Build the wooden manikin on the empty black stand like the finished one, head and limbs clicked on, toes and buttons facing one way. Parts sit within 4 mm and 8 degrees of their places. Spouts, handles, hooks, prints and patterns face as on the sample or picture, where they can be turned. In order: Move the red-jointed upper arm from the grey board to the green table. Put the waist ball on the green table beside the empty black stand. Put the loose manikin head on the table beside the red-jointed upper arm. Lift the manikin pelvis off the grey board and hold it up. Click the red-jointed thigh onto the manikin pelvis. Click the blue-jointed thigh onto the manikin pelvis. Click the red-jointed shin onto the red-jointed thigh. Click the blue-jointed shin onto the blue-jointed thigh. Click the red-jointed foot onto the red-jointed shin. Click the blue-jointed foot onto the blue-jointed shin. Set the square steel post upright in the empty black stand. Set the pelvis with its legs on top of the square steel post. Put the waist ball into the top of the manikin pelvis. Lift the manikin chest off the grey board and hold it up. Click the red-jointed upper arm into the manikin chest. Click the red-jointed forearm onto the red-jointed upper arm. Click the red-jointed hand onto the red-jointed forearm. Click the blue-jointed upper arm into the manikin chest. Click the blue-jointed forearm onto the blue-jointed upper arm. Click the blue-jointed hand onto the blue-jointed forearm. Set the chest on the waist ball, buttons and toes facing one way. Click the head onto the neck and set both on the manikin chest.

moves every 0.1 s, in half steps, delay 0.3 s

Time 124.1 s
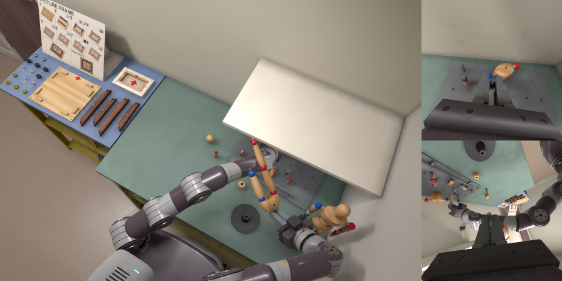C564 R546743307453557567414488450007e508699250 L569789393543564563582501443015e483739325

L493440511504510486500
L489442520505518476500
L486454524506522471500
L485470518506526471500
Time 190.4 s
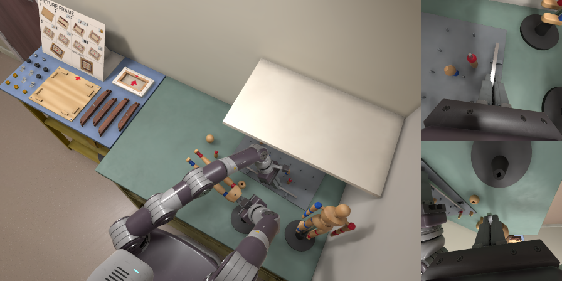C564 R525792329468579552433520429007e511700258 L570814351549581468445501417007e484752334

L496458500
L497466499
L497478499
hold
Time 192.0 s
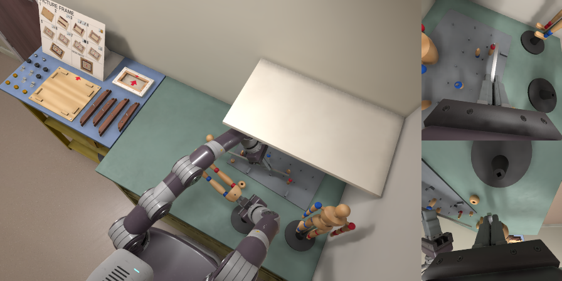C564 R525792329468579552433520429007e511700258 L556797369556575465459488409007e474743343

L423456567502466483500
L420460562503466485500
L415466556504466486500
L411470549504466491500
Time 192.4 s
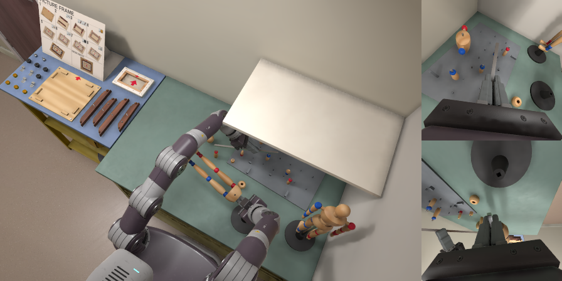C564 R524792329468579552433520429007e511700258 L541787387573565478481489402007e457729346

L405476543505464493500
L401480536506464494500
L398488526507464496500
L394494517506464499500
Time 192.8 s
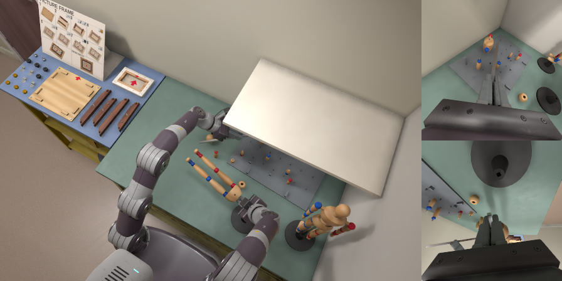C564 R524792329468579552433520429007e511700258 L525781397581558497502492400007e447722343

L394502503505464504500
L393508494504466507500
Re500502500 L405512483503470505500e467468454
L419516475501476506500e474474459
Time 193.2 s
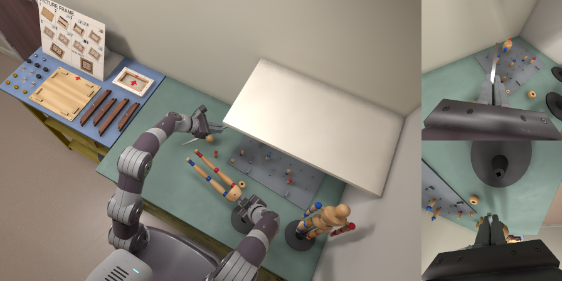C564 R524792329468579552433520429007e511700258 L504778404581554521528495404007e436713335

L445514476501484506500e482484469
L470508480500492504500e491492480
L489502488
hold
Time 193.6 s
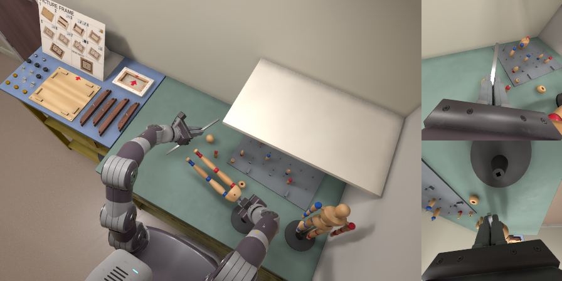C564 R524792329468579552433520429007e511700258 L484781401573556540549499413007e428706325

hold
hold
hold
hold
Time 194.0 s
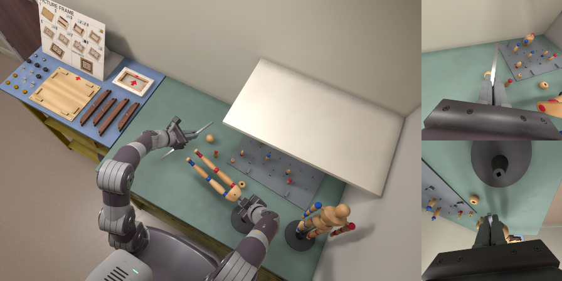C564 R524792329468579552433520429007e511700258 L479782399570557543552500415007e427705323

L501498497
hold
L501496497
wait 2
R499498498 L499500498
R499508498e502508503 L499508498e501510502
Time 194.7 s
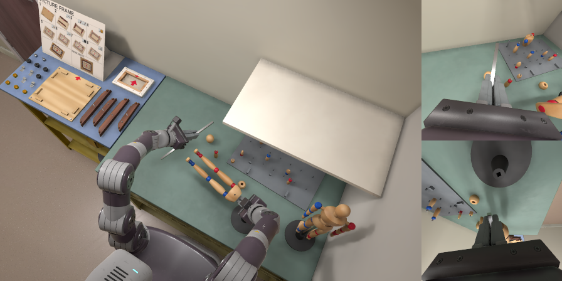C564 R524792329468579552433520429007e511700258 L480782399570557542552500415007e427705323

R499524498e505520504 L499524498e501522502
R499538498e506530506 L499538498e502534503
R499536498e504534502 L499538498e500534504
R499530498e500532500 L498532497e501530502
R501522497e499528498 L498524497e500528496
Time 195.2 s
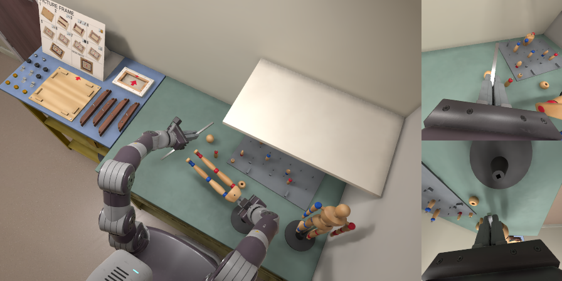C564 R524795329468579552433520429007e511702259 L480785399570557542552500415007e427707323

R501512497e493524492 L499512498e498524492
R499502498
hold
hold
